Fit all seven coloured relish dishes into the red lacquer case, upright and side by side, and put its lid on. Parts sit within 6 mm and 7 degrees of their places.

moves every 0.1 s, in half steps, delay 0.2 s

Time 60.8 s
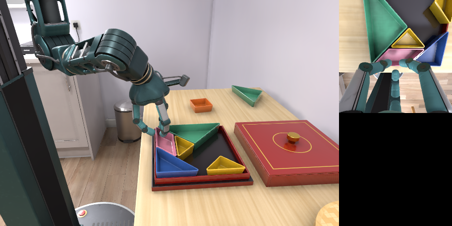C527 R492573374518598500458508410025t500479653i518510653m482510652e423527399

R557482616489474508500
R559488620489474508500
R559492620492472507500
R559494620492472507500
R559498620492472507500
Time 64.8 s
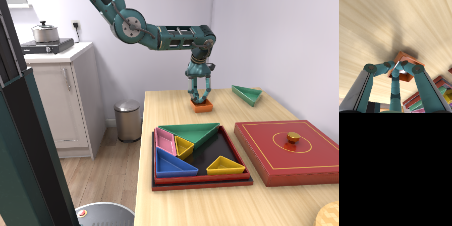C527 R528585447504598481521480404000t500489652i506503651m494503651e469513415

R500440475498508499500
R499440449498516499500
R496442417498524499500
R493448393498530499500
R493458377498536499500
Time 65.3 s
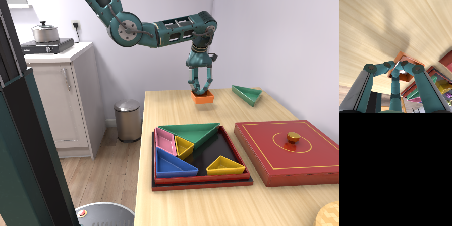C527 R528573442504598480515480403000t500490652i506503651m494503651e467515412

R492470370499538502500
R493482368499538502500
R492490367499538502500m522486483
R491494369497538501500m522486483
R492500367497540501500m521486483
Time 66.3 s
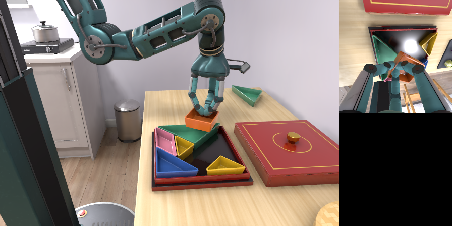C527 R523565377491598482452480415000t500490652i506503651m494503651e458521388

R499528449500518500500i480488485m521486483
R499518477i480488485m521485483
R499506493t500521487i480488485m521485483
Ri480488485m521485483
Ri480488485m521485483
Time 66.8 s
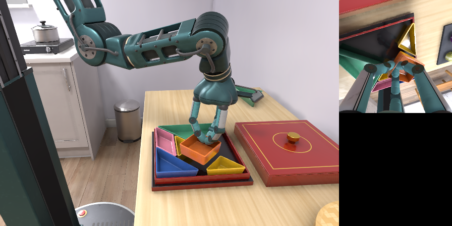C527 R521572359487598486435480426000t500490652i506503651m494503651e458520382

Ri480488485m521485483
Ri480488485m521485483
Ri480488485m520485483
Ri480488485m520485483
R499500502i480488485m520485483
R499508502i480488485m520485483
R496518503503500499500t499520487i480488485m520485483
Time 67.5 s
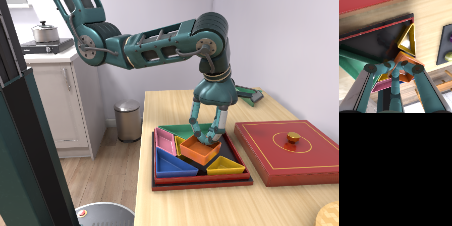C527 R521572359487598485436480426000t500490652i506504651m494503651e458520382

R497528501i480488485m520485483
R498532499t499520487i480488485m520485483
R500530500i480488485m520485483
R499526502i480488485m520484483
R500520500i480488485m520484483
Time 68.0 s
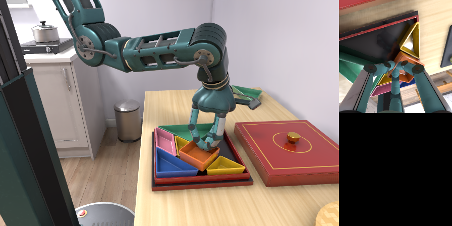C527 R521578359487598486436481426000t500490652i506504651m494503651e457520382

R500512500i480488485m520484483
R500504500i480488485m520484483
Ri480488485m520484483
Rt499521487i480488485m520484483
Rt499521487i480488485m520484483
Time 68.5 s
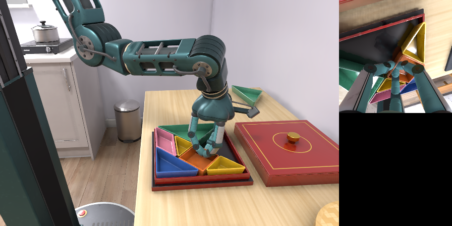C527 R521582359487598486436481426000t500490652i506504651m494503651e457520382

R500500500t499516491i485490489m515488488
Rt500505498i495497497m505496497
Rt500499500i501500500m499500500
R500500500t500499500
Rt500499499i501501499m499501499
Rt500499499i502501499m498501499
Rt500497499i503502500m497502500
Ri503502500m497502500
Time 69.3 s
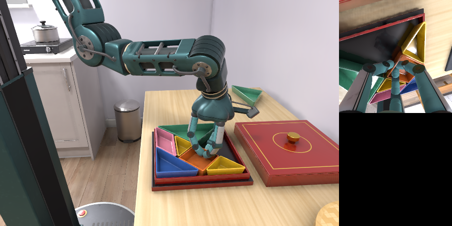C527 R521582359487598486436481426004t500487652i508504651m493504652e457520382

R500498500
R500486500t500500501i503502501m497502501
R500474500m497502501
R500470500t500500501
R500476500i502501501
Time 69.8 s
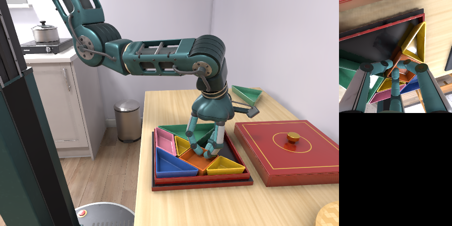C527 R521581359487598486436481426011t500484652i511507651m489506651e457520382

R500486500
hold
hold
hold
R503484520501492498500t500494500i505503500m495503500
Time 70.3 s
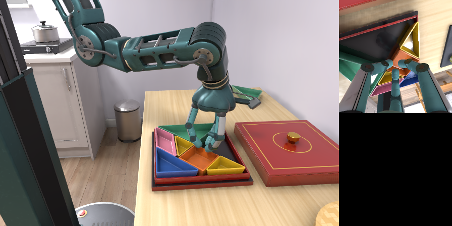C527 R521576359487598486436481426015t500484653i514508652m487508652e457520382

R505466544505482496500t500489500i510506500m490506500
R507462575507470495500t500489500i510506500m490506500
R506468592507462495500
R505480585506466494500
R504490562505476496500
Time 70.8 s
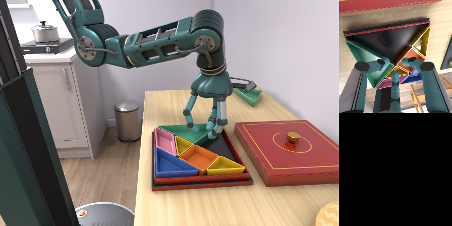C527 R522570370492599488447486416036t500473653i523513652m478513652e456521384

R505496532504488497500
R501498510
hold
hold
B504500500
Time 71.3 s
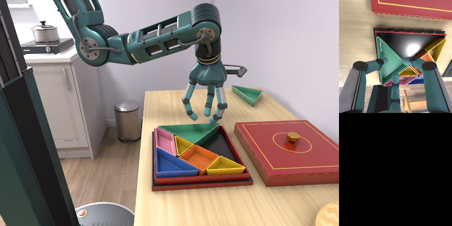C527 R523568381497599489460489409040t500472653i525514652m476514652e455522388

B514500500
B529500500
B544500500
B554500500
B560500500
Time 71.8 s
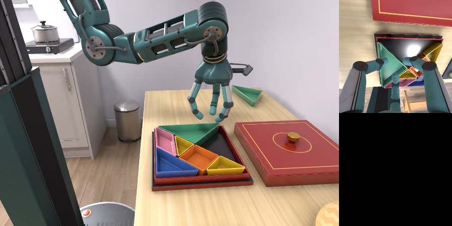C527 R529567382498599490460490409040t500472653i525514652m476514652e461522389

B561500500
B557500500
B548500500
B536500500
B521500500
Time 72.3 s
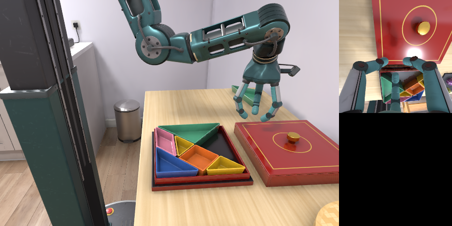C527 R561569384496599490460489409040t500472653i525514652m476514652e490522391

hold
hold
hold
hold
hold
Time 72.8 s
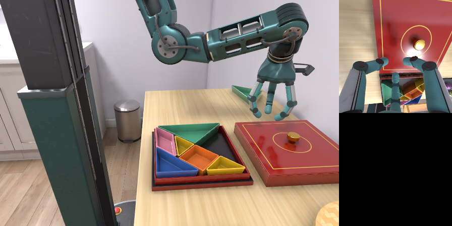C527 R568568384497599490460489409040t500472653i525514652m476514652e500522391

hold
R506500531501488498500
R503496564502474497500
R505492599505460496500
R509492619506452494500
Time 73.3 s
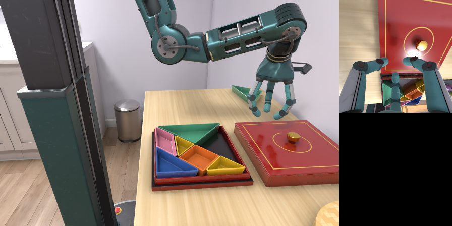C527 R569568388498599490465490407040t500472653i525514652m476514652e500522392

R514494631505446491500
R515496634505444491500
R513496633504444493500
R510498634502446492500
R510502634503446490500
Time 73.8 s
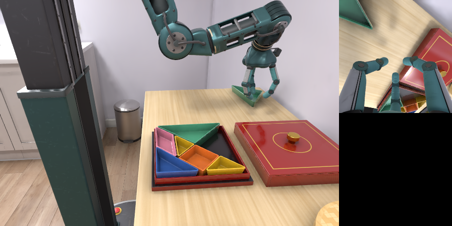C527 R572567420508600495509494401040t500472653i525514652m476514652e503521400

R509508631501446489500
R509520624501448489500
R508530612501452489500
R504534583500464491500
R503528552501476494500
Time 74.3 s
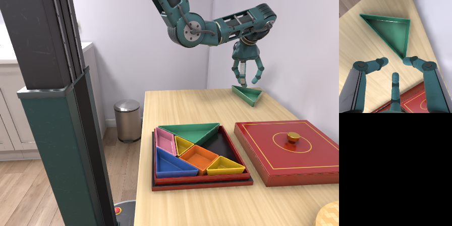C527 R574569454518598501553491416040t500472653i525514652m476514652e511516414

R501516523502488497500
R501504507
hold
R499500497500500500500
hold
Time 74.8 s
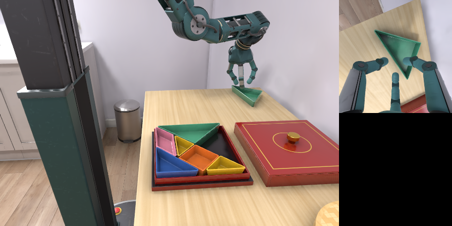C527 R575574464521598504565489425040t500472653i525514652m476514652e515512420

R500500500
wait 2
R500510500t500503500i498499500m502499500
R501524498t500505500i496498500m504498500
R501534498t500505500
R501538498t500505500i496498500m504498500
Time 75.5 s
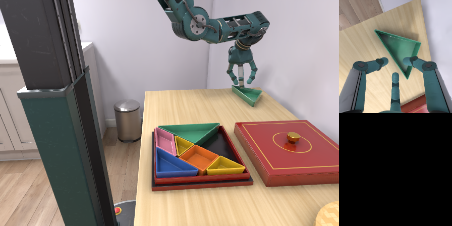C527 R575575464521598504565489425039t500472653i525514652m476514652e515512420

R500534500t500505500i496498500m504498500
R498528499t500505500i496498500m504498500
R500520500t500505500i496498500m504498500
R500514500t500505500i496498500m504498500
Rt500505500i496498500m504498500
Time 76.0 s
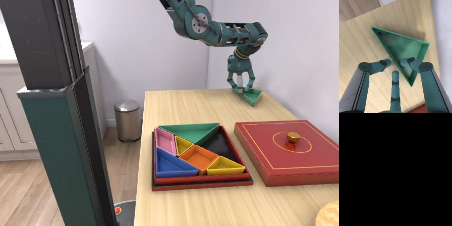C527 R575583464521598504565489425025t500481653i519511652m482511652e516511421

R500502500t500505500i496497500m504498500
Rt500505500i496497500m504498500
Rt500505500i495497500m504497500
Rt500505500i495497500m504497500
Rt500506500i495497500m505497500
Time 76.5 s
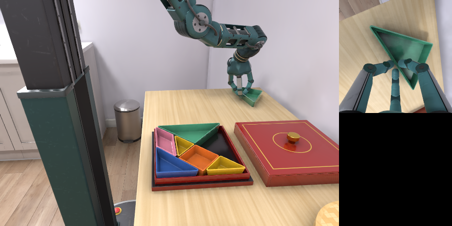C527 R575585464521598504565489425011t500488653i513508653m487507653e516511421

Ri500500499m505497500
Ri500500499m505497500
Rt500507496i491495495m506496496
Rt500517489i477487486m518489486
Rt500526482i467481475m529484474
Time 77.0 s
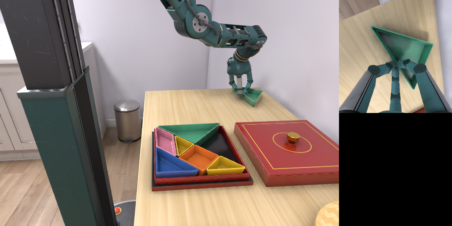C527 R575585464521598504565489425003t500493654i512507653m492504654e516511421

R500496500t500528480i466480471m531482471
R500486500m530483472
R500464500501498498500
R503444495500494496500
R505432478500476484500
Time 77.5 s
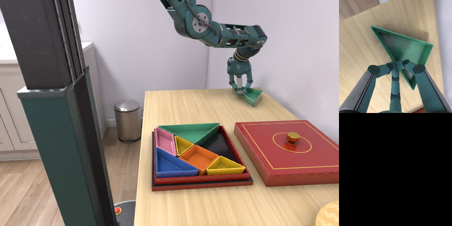C527 R575585464521598504565489425000t500495652i509505652m494503652e516511421

R510432457498456471500
R513438439494440458500
R516446426492430449500
R514456418488426448500
R511462415484426447500
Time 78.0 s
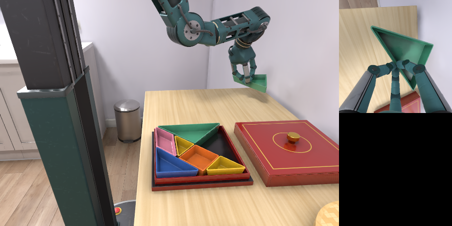C527 R578569456537592511580474446000t500495652i509505652m494503652e509517415

R507468414480428450500
R501470416478428453500
R495474415476428461500
R489478414472428468500
R481484411468430475500
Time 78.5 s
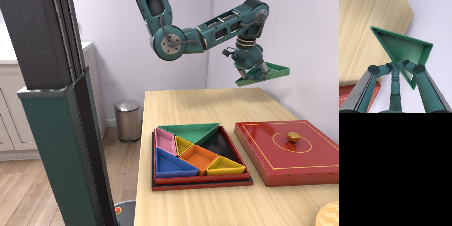C527 R580558433561571536572432513000t500495652i509505652m494503651e495524403

R474488410467430482500
R465494407465428489500
R458500408461428496500m530483473
R450506406459428504500
R442510406458430513500
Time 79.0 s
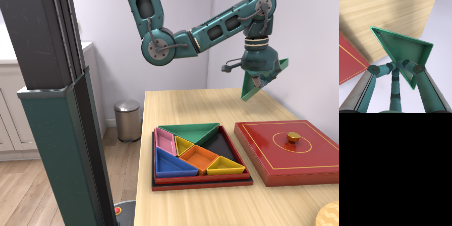C527 R574555412547573550538432563000t500495652i509505652m494503651e492525398

R437514408457430520500
R432518412457432524500
R429526414458434527500
R425534417459436525500
R427544425462438522500
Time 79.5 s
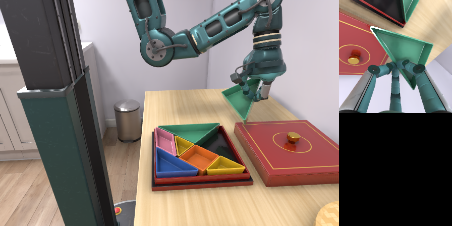C527 R558558387508593537493463593000t500495652i509505652m494503651e493524395

R433550435467444518500
R448548453474456513500
R465538472483470509500
R484522487491484504500
R496508495497494501500
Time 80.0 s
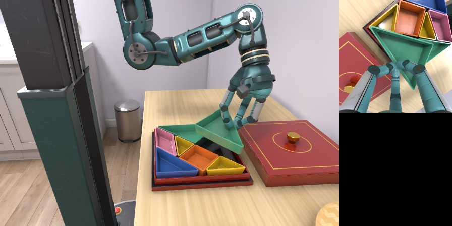C527 R540569368480598504451487586000t500495652i509505652m494503651e481527397

hold
hold
hold
R510500506
R519502511
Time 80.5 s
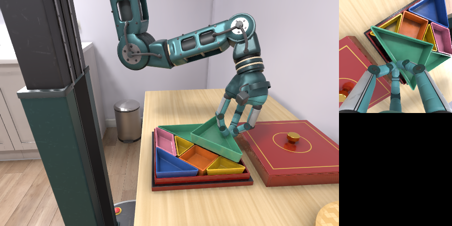C527 R538572366478598499446489583000t500495652i509505652m494503651e478527398

R524508511
R518516508
R511522504
R503528502
R500528500
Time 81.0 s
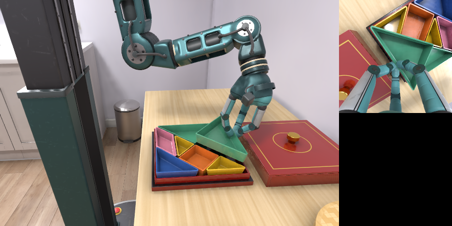C527 R542574368478598499446489583000t500495652i509505652m494503651e481527397

R499526502
R500518500
R500512500
hold
hold
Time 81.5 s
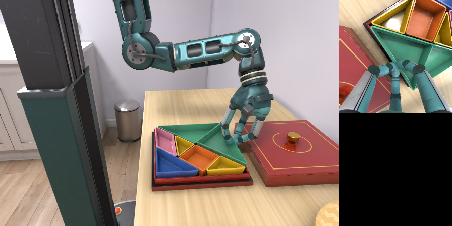C527 R542581368478598499446489583000t500495652i509505652m494503651e481527397

Rt500521487i473485480m524486481
Rt500507496i490494495m509495495
Rt500499500i501500500m499500500
Rt500499500
Rt500498499i501501499m499501499
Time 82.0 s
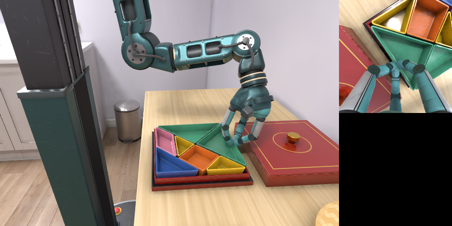C527 R542581368479598499446489583000t500494652i510506653m494504652e481527397

Ri501500499m499501499
Rt500493500i504502499m496502500
Rt500490500i505503499m495503500
R500500500t500490501i504502500m495503501
Rt500492500i501500500
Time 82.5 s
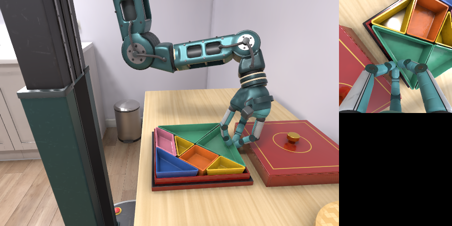C527 R542581368478598499446489583006t500491652i513507652m491505652e481527397

R500498500t500499500i498499500
R500488500t500502500i498499500
R500478500t500503500
R500476500
R500480500
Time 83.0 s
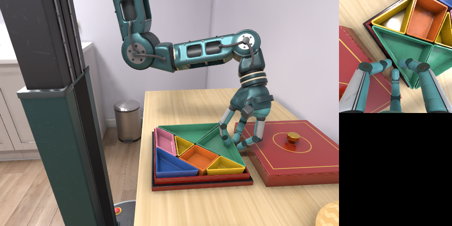C527 R542580368478598499446489583017t500482652i515509652m486508652e481527397

hold
hold
R500500500
hold
R502496501500502500500t500497500i503502500m497502500
R513484501499508497500t500491500i508504500m492505500
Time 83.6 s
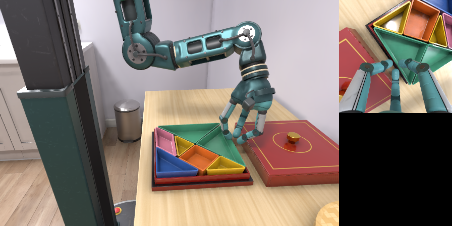C527 R542577368478598499446489583016t500483652i514508652m486508652e481527397

R530470500497518494500t500486500i512507500m487507500
R556468502495536488500t500485500i514508500m486508500
R581474502493554484500
R600482501493566484500
R607488500494570483500
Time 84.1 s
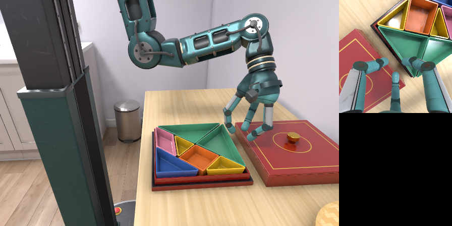C527 R548572368483599499457493590042t500470652i525514652m475514652e487526397

R602492502495568484500
R593494501496562486500
R571494500499548490500
R547496501499532493500
R524498502500518496500
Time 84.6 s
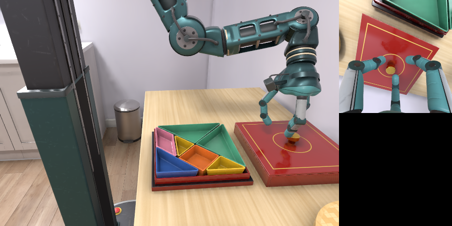C527 R574569369496600500514500599054t500465652i531518652m470518652e513516394

hold
hold
hold
hold
hold
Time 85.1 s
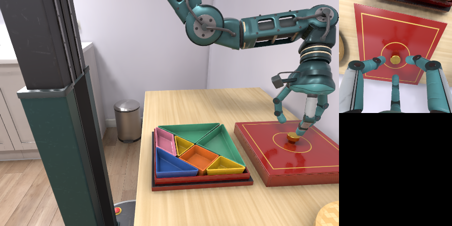C527 R581568369500600500530500595054t500465652i531518652m470518652e521511393

R500512500t500504500i496498500m504498500
R500524500
R498534499t500504500m504498500
R500536500t500504500i496498500m504498500
R499534502t500504500i496498500m504498500
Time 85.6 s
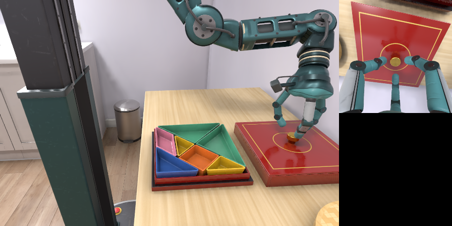C527 R581571369500600500529500596047t500468652i528516652m473516652e521511393

R499528502t500504500m504498500
R500520500t500504500i496498500m504498500
R500512500t500504500i496498500m504498500
R500506500t500504500i496498500m504498500
Rt500504500i496498500m504498500
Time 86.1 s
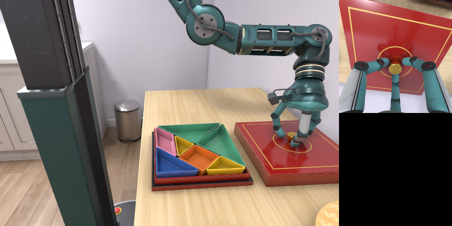C527 R581579369500600500529500596035t500475652i523513652m478513652e521511393

Rt500504500i496498500m504498500
Rt500499500i496498500m504498500
Rt500499500i499499500m501500500
Rt500508496i491495495m510494495
Rt500517493i481489489m519489489
Rt500522489i474485483m526485482
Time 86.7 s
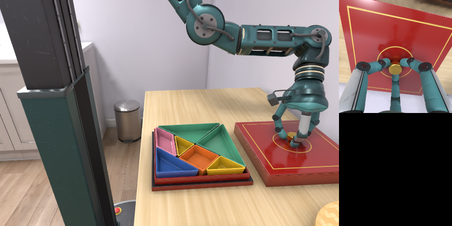C527 R581579369500600500529500596027t500477652i519511653m482511653e521511393

Ri475486484m525485484
Rt500520490
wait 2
R501496498
R500488500
R500466500
R496444500
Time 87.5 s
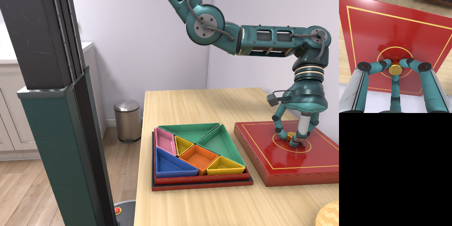C527 R581579369500600500529500596022t500480651i517510651m483510651e521511393

R472434496
R443434491500498500500
R407442490500496500500
R382452487499494497500
R365470487499494497500
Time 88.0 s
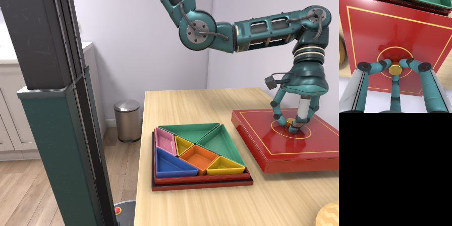C527 R575567368500600500529500596022t500480651i517510651m483510651e515515394

R363482488497494496500
R362490494498496499500
R362496497499500502500
R371510501500504504500
R385524505500506504500i476487485m525487485
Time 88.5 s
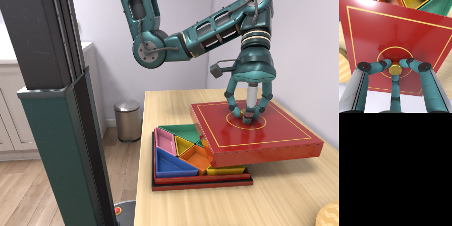C527 R542560365503600499524500597022t500480651i517510651m483510651e485526396

R415530508
R446528507501502503500
R475518504i476487485m525487485
Ri476487485m525487485
Ri476488485m525487485
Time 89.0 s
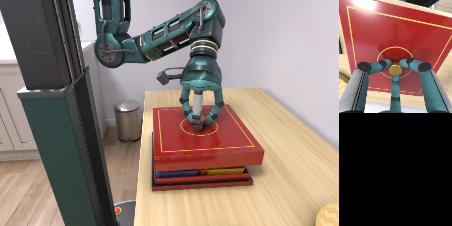C527 R516565367500600500527500596022t500480651i517510651m483510651e461527403

Ri476488485m525487485
Ri475488485m525487485
Ri475488485m525487485
Ri475488485m525487485
Ri475488485m525487485
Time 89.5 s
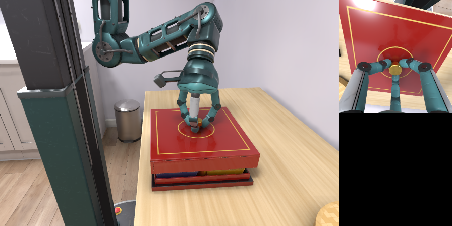C527 R515566367500600500527500596022t500480651i517510651m483510651e460527403

Ri475488485m525487485
R500506500i475488485m525487485
R497516501499502497500i475488485m525487485
R497524501i475488485m525487485
R497524501i475488485m525487485
R500522500i475488485m525487485
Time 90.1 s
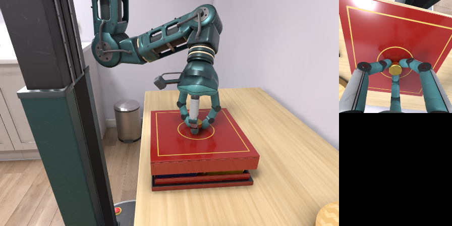C527 R515568367500600500528500596022t500480651i517510651m483510651e459526403

R500518500i475488485m525487485
R500516500i475488485m525488485
R500514500i475488485m525488485
R500512500i475488485m525488485
R500508500i475488485m525488485
